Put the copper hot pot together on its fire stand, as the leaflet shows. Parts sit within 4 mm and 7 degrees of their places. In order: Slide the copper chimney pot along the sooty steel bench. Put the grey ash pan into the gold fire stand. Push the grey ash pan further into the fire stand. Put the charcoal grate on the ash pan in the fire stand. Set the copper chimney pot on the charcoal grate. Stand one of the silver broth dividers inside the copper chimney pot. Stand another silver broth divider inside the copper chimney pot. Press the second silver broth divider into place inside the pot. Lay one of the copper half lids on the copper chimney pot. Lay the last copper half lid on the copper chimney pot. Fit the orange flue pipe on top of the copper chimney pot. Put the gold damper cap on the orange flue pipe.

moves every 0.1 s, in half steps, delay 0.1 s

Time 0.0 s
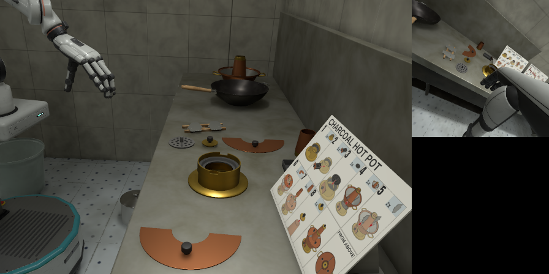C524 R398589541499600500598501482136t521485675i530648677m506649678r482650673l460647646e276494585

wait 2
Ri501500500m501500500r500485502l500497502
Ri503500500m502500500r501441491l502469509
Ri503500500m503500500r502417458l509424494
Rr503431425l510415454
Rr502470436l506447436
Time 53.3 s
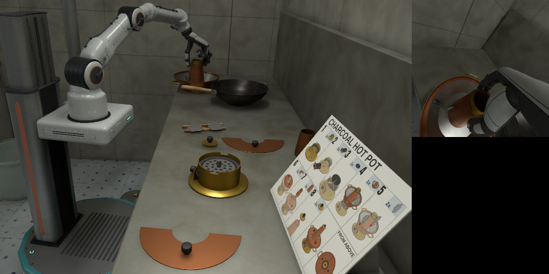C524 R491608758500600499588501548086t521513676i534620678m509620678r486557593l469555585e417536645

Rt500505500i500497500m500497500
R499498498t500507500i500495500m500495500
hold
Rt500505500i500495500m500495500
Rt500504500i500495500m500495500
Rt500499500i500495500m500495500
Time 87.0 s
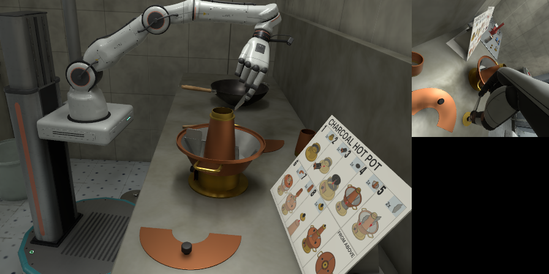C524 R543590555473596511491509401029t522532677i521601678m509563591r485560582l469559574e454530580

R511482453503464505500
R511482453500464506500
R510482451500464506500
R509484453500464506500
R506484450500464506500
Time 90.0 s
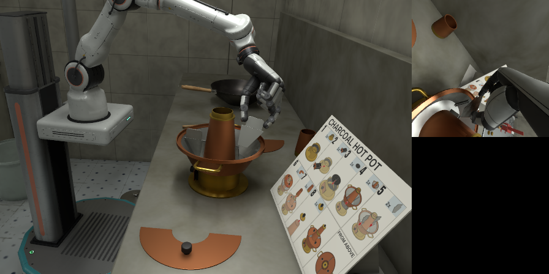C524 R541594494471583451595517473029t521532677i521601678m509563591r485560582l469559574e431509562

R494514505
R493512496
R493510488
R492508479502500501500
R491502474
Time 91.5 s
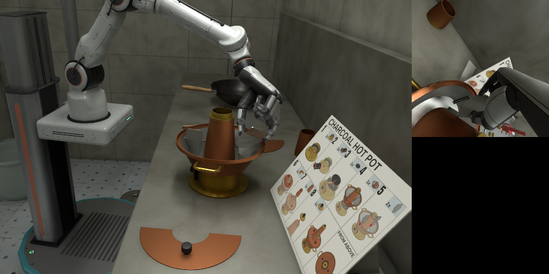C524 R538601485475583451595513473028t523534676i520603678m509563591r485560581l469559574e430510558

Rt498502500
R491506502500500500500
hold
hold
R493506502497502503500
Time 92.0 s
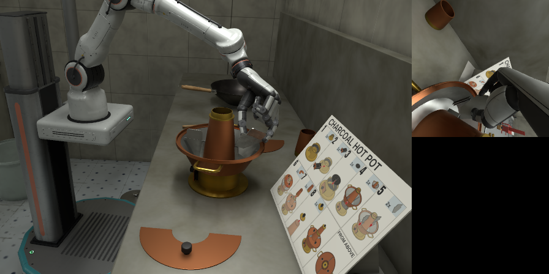C524 R538602485477583450596510473023t522539676i520603678m509563591r485560582l469559574e429509559

R493506504491504504500
R494508507486506506500
R494508507483508508500
R496510507481510509500
R496510507479510508500
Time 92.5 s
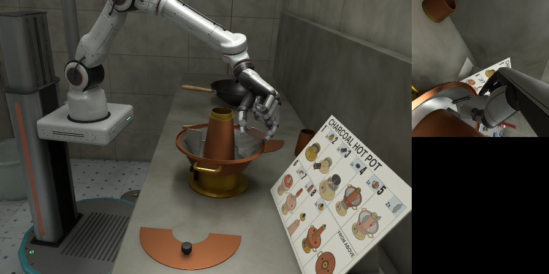C524 R538602485472577442594510468023t522539676i520603678m509563591r485560581l469559574e431510561

R498510508477510508500
R496510507477510508500
R494508505486506506500
Rt500501499i502491499
hold
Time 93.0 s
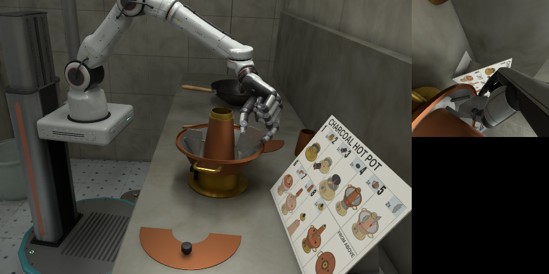C524 R539603486465564432591508460022t522539676i521601678m509563591r485560581l469559574e437514564

Ri501492499
R498498499500500500500
hold
Ri501493499
hold
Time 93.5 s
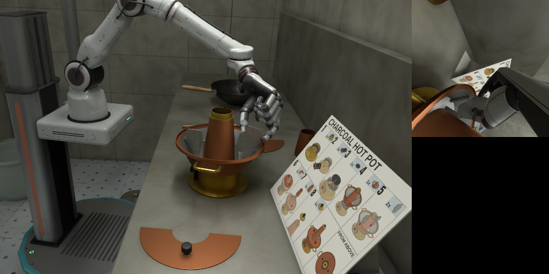C524 R539603486465564432591508460020t522539675i521598678m509563591r485560581l469559574e438514564

hold
R498498499500500500500
hold
Rt500501500
Ri501495499
hold
R496502499498506501500
R496504499493510502500
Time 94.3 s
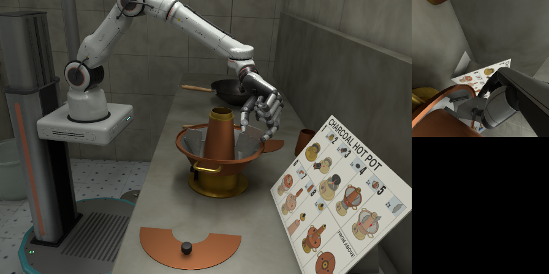C524 R539602486465564432591508460019t522539675i521596678m509563591r485560581l469559574e438514564

R496508499491512504500
R498506499491512504500t499501500
R498506501493508502500
R499502502i500497500
R498504499t499495501i499505501m500499508r500498507l501498506
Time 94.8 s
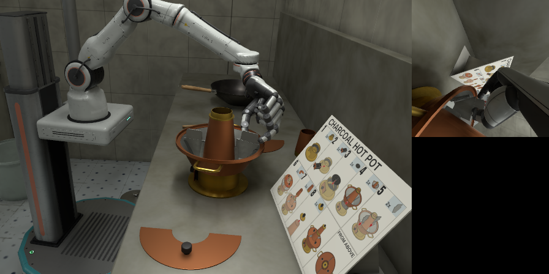C524 R539604486457559431587507451016t522540675i522592677m509563591r485560581l469559574e443518564

R498506499
Rt500496501l500499504
Rt500498501m500500503r500500503l500500502
Rm499500503r500500503l500500502
R500498500500502500500m499500503r500500503l501500502
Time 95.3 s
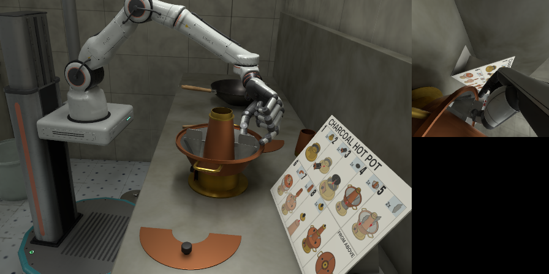C524 R539605486457559431587507451022t522536676i521597678m509562599r486558589l469557580e443519564

R504496501500512500500t500499500m500500503r500500503l501500502
R506494500500522500500m500500503r500500503l501500502
R507494496500530500500m500500503
R505494489500534500500t500501500m500500503l500499501
R500496485500534500500
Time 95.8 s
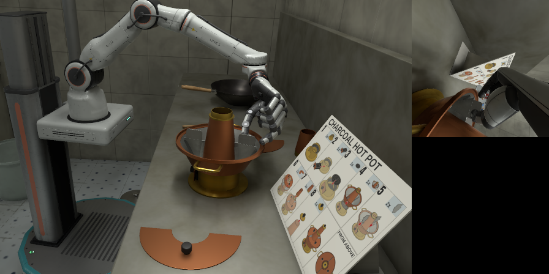C524 R540604486448559438579506439023t521535677i521598678m509561603r486557593l470556584e450525564

R496496486499532502500l501499501
R490498491498528501500
R487500494498522501500
R485498500499512502500
R486498504500506500500
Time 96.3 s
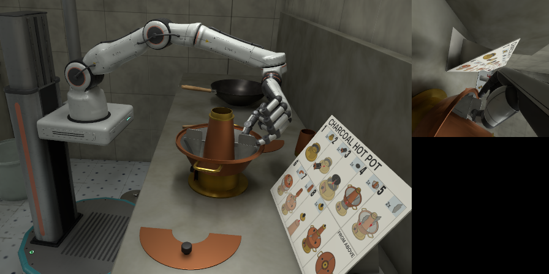C524 R538604484433559455559506419022t522536677i521598678m509561605r486557594l470555585e460541561

R491498508
R498500508
R500500506
R498498506
R498498506
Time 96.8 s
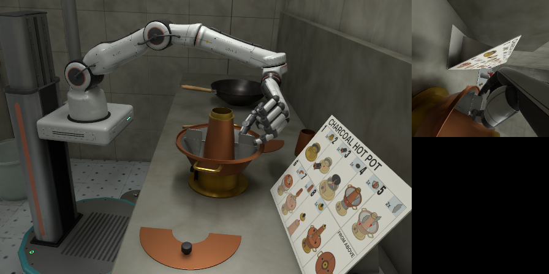C524 R537604486431559457557506418022t522536677i521598678m509561605r486557594l470555585e460541561

R498498506
R499498504
R499498504
hold
hold
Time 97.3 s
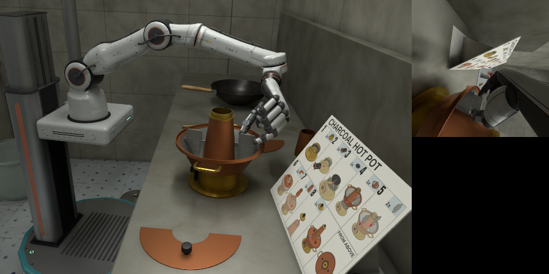C524 R537604487431559457557506418022t522536677i521598678m509561605r486557594l470555585e460541562

R498498499
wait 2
R498498501
R499498504
hold
R499498504
hold
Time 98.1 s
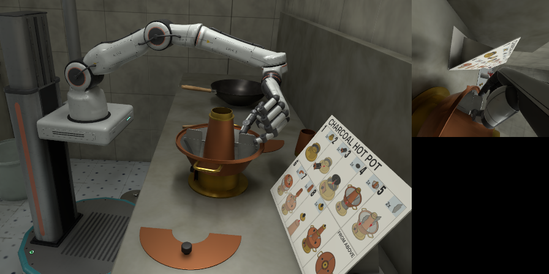C524 R537604488431559457557506418022t522536677i521598678m509561605r486557594l470555585e460541562

hold
R498498501
hold
Ri500499500
hold
R500494500i500498500
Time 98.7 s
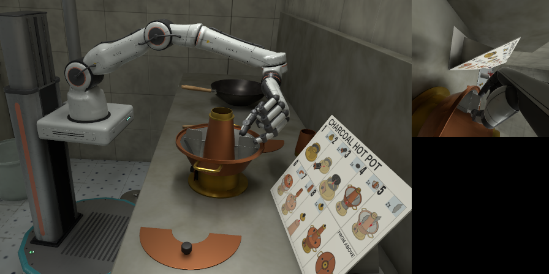C524 R537604488431559457557506418022t522536677i521598678m509561605r486557594l470555585e460541562

R503480497
R504470493
R505466491
R502472492i499500500
R501482496i500501500
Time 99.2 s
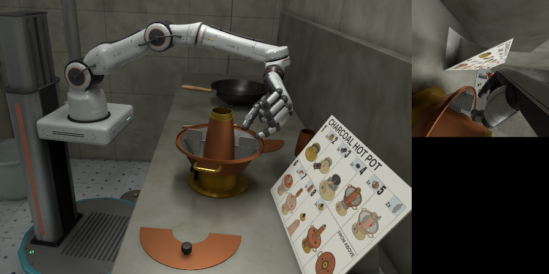C524 R539598487432559457557506418022t522536677i521597678m509561605r486557594l470555585e460542561

R498494499
hold
Ri500499500
Rt500499500i500501500
Rt499492501i500510502m499499507
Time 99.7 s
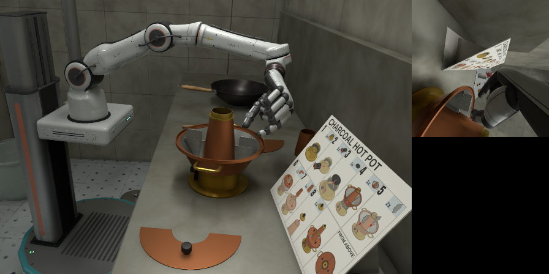C524 R539597486431559457557506418022t522536677i522598678m509562605r486557594l470555585e461542561

Rt499475503i502524504m498511539
Rt500466502i507538501m496549565
Rt501464498i510529499m499582558
Rt501477497i509521496m502571529
Rt500484496i505513496m503538505
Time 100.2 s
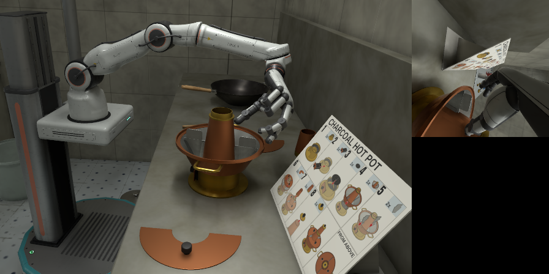C524 R539597486431559457557506418114t521496678i530638680m506625677r486557594l470555585e461542561

Rt500491498m502513500
Ri501505499
R499496504t500508501i500493501m500495500
R501488511500502494500t500515502i500486502m500489500
R506480523502504486500t500515501i500486501m500488500
